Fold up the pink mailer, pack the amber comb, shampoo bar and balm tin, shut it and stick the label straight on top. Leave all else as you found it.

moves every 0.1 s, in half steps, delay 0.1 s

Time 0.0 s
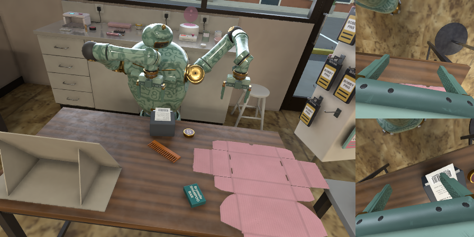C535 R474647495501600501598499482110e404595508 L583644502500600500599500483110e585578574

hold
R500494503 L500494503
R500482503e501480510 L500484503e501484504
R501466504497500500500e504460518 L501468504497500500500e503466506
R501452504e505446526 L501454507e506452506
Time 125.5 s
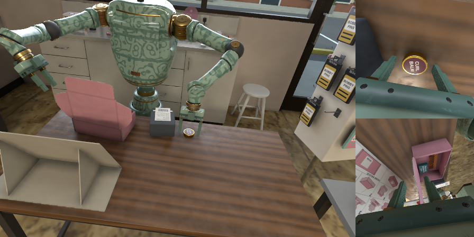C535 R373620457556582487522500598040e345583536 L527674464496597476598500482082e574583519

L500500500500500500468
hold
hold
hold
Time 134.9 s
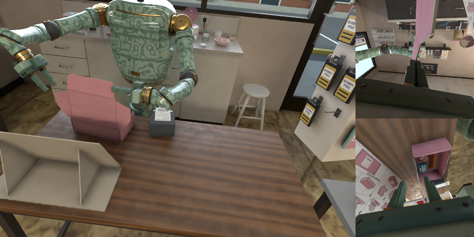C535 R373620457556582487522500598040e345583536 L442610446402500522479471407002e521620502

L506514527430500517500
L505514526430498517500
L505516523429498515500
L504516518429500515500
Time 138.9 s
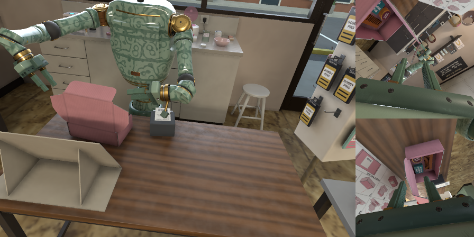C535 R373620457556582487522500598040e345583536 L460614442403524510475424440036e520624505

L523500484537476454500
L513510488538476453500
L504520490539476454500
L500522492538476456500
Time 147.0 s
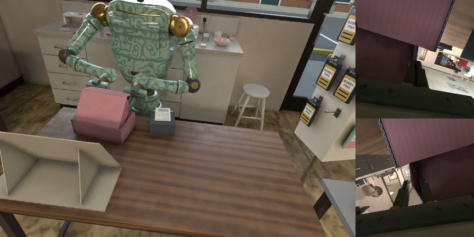C535 R398646479472518406595493471024e348623558 L451647467484519403599507486003e530642536

R506492550503500500497
R482488553511490506500e454476530
R449484540521478510500e413428528
R439480514532466516500
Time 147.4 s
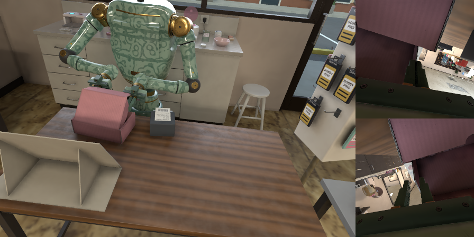C535 R398644487475522406596495473021e345623563 L451647467484519403599507486003e530642536

R453474495539460521504
R471468481542456524500
R482466476543454522500 L500500500500500500500
R488462473545454521500
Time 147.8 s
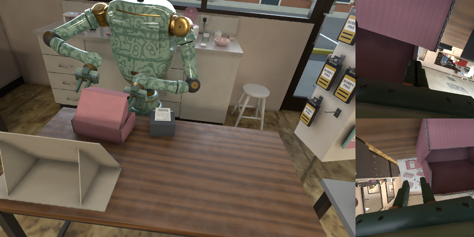C535 R388639487495543410599512501025e327600566 L451647467485519403599507486002e530642536

R488462473543454522509
R496462476545454524500e498384469
R506464480545454524516
R527464485545454524500
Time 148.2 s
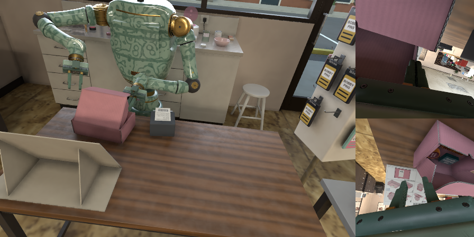C535 R386632482514569429590521538034e323576562 L451647467485519403599507486002e530642536

R548468490545454521516
R562472493546454522500
R567474495545454524513
R571474496543454522500
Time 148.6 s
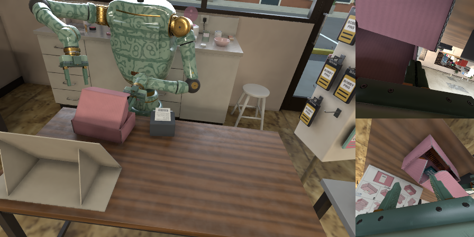C535 R395625478519589460568517571066e333559548 L451647467485519403599507486002e530643536

R575480495541458519506
R586492492535464516500
R599508488528470512506
R606518487522474512500
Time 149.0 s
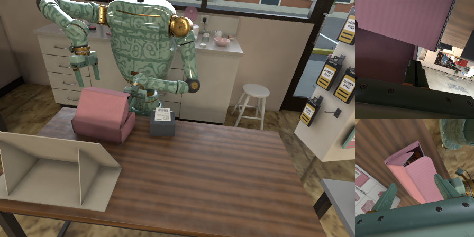C535 R408621477514598489544504590085e353553531 L451647467485519403599507486002e530643536

R608520486521476510500
R591516488517482509500
R567512492511488506500
R534506495504494504500
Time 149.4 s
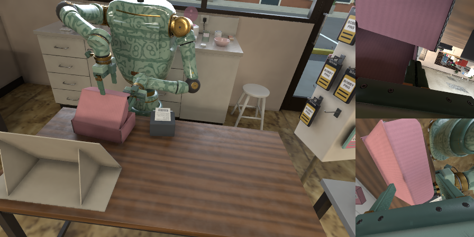C535 R432625474505599510526489596091e380558520 L451647467484519403599507486002e530643536

R511502497501498501503 L500500500
hold
hold
hold
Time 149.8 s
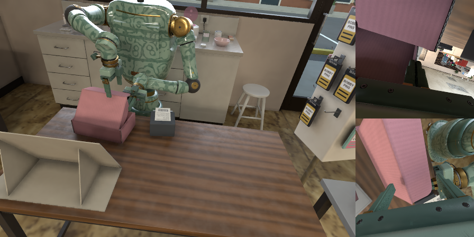C535 R436626473503599513523487596094e387560519 L451647467484519403599507486002e530642536

hold
hold
hold
R499498501
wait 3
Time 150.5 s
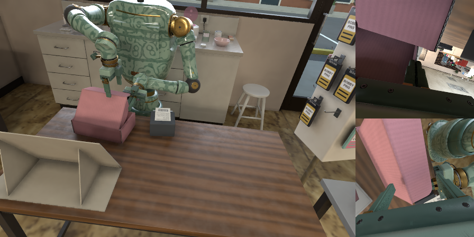C535 R436626473503599512523487596094e386560519 L451647467484519403599507486002e530642536

R503520497499498501493 L500500500500500500490
R506540494496498501488 L500500500500500500523
R509552492494500500500e510526496
R506548492494500500500e513520496 L501498504
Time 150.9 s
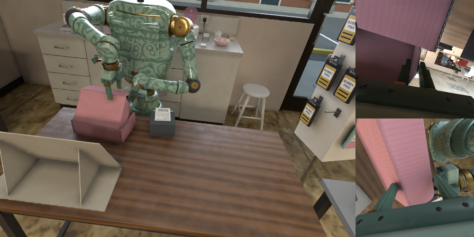C535 R437631472502599510523489597082e387562518 L451647467484519403599507485026e530642536

R504532496e509518497 L508492528
L519488546503500500496
L539486532513504502500
L558488500523508503495
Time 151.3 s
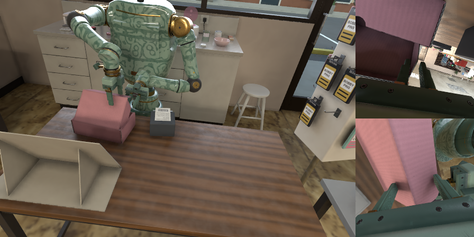C535 R437637471502600508523491597082e388566518 L453646473484521404599507485021e532643539

L557494467534514504500e574454468
L544500447542518504493e565444444
L520508431551520504500e542440425
L499514426556522504492
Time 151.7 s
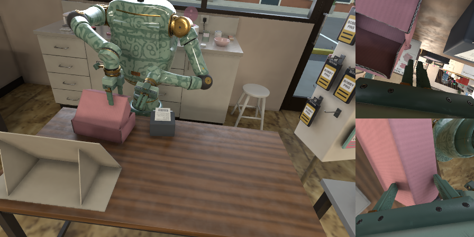C535 R437637471502600508523491597083e388565518 L464645466474545414596515478009e546635534

L489516425561524506500
L486520428561524506500
L481524427561522506500
L471528429561522506500
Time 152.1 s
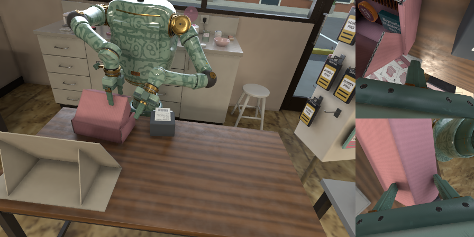C535 R437637471502600509523491597082e388565518 L462649449461574445592529472000e547623517

L464530433558522509500
L461532438554522507500
L447532456549520505500
L428532477542516504500
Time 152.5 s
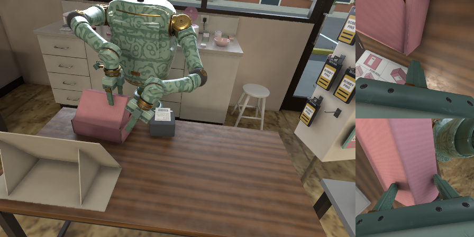C535 R437637471502600509523491597082e388565518 L455655435451586484586544474000e532614501

L435530501527512502500
L460526519511506500500
L484522524
L492516518
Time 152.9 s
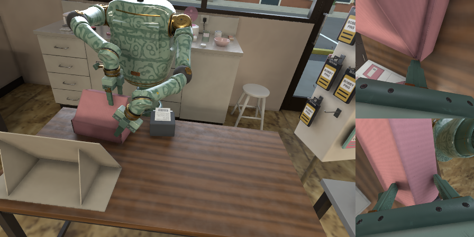C535 R437637471503600509523491597082e388565518 L445660435449586502583550476000e512610494

L496508510
hold
hold
hold
R499508501487500504496
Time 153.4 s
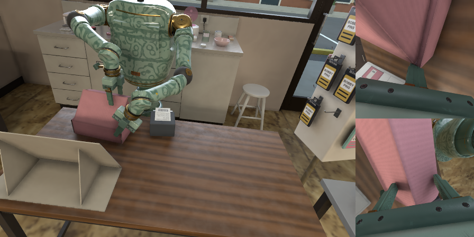C535 R437637471503600509523491597082e388565518 L444662437449586502583550476000e513612495

R499514501474500508492
R500518503469500508500
R499516501469500508495
R499514499469500508500
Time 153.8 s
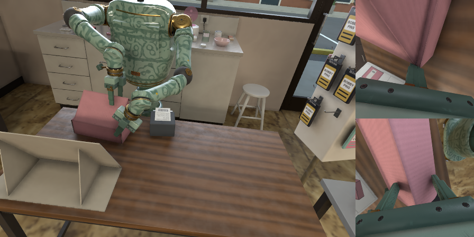C535 R437639471498600491523509597070e385563519 L444662437449586502583550476000e513612495

R499512496469500508493 L499500501
R499512496469500508494
R497512494467498506494
R497510494467498506500e513482502
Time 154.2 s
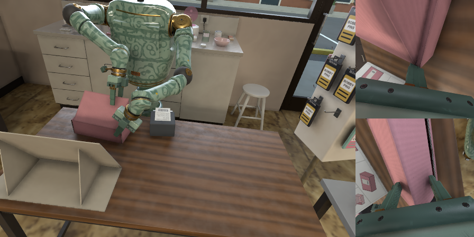C535 R437642471492595469522532592063e384559519 L444662437449586502583550476000e513612495

R496508493469500508488e520486500
R499508493469500508500e517504498
R499508493469500508490e507520496
R499510496469500508490e503534494
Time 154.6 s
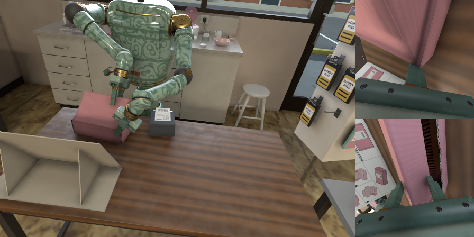C535 R437644469489586450520551584053e387557519 L444662437449586502583550476000e513612495

R500512497472500508490e500542494
R504522507484500504500e499540496
R505532514500500500509e503530497
R505528517518500496500
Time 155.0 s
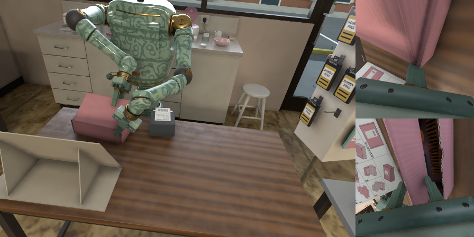C535 R437647470485575436517566573054e387564518 L444662437449586502583550476000e513612495

R502518517531500492507
R501510516538500491500
R501508516541500491505 L503498497
R504510516541500491500 L512484480
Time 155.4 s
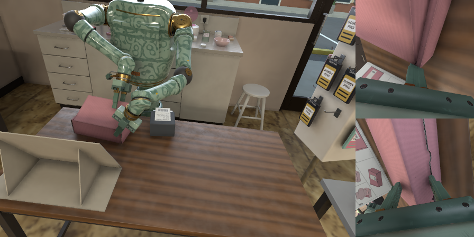C535 R438651473489588453520548585067e385566518 L444662437449586502583550476000e513612495

R505516517538500491500 L522470465
R505524517534500492500 L522468465
R504528516530500494503 L516478476
R503530511526500495500 L507488487
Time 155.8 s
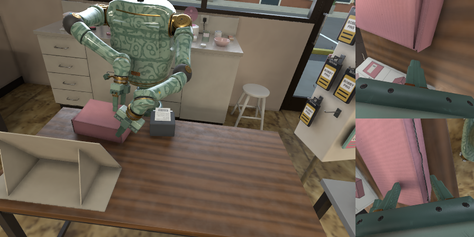C535 R438654476495597476522525594070e383569519 L448658431449586502583550476000e512608493

R501528507518500496500 L502494496
R500518506
R501504504
R500482503
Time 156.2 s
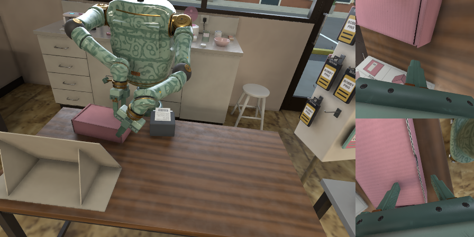C535 R439658477497599486522515596070e384574518 L448657430449586502583550476000e511606492

R500464500
R499460499
R501472501
R500486503
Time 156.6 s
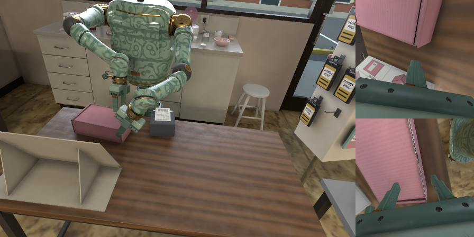C535 R439652477497599486522515596070e383571519 L448657430449586502583550476000e511606492

hold
R500498500
hold
R492498500501502499491 L500496503497502497510
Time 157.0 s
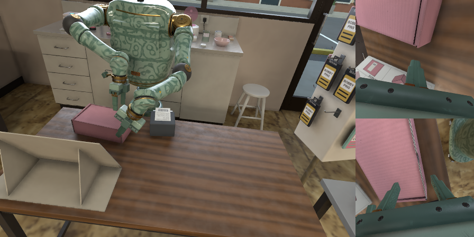C535 R439651477497599486522514596070e383570519 L448657430449586502583550476000e511606492

R449490499501506499500 L497482511482518492506
R400482496504512499491 L494468522465534484500
R373476494504516499500 L492460530457542481506
R370476494504516499491e409476532 L491458531455544479507
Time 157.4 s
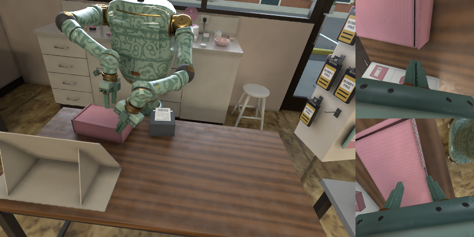C535 R429649476497599487526513596052e374568520 L448653432454589497582541460002e514607493

R373476494504516499500 L491460528457544481500
R374476495504516499491 L492460527457544481504
R373476494504516499500 L491458528455544482500
R373478494504516499491 L491460534455544482503
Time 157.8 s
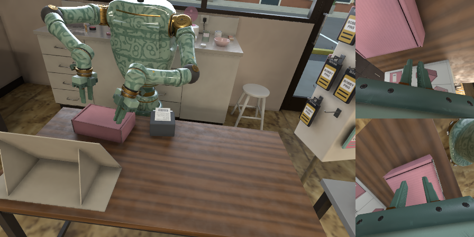C535 R398644475497600491539510592034e355564528 L446644438465591478565507424012e521607493

R373478494504516499500 L495472544455544479500
R373476494504516499491 L497486555455544479503
R374476493506516500500 L501496565457542481500
R380476493504516499496e470494529 L502502572457542481503
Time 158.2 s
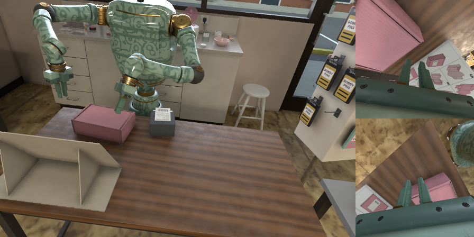C535 R375640474498600494548507587016e342564537 L444639446468587462540476412018e527608495

R402482496504514499500 L502504575457544481500
R432486498503508500500 L502504578457544481503
R466494499501504501500 L502504578457544481500
L501502574458542482500
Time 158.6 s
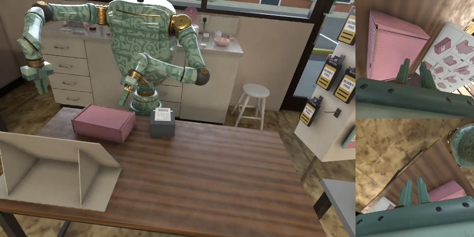C535 R353636473498600497556503583012e337564542 L445639464464575445502442419024e534612500

R500498500 L500502561466534485500
L499502542476522489500
L499502523487512495500
L500500508496504498500
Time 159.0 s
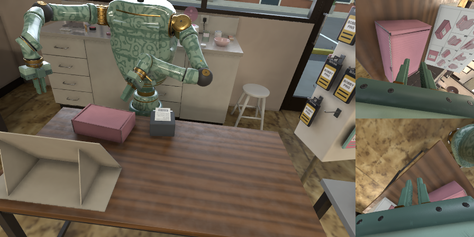C535 R352636472498600497556503582012e337564542 L445640475458566438480426436024e539615504

hold
hold
B500500501
B497500509
B492501524
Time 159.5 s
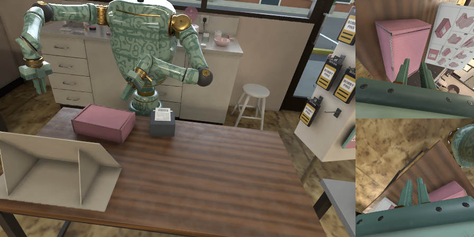C535 R352636472498600497556504582012e337564542 L445640475458566437479426436024e539615505

B485502541
B480502555
B477502564
B476502569
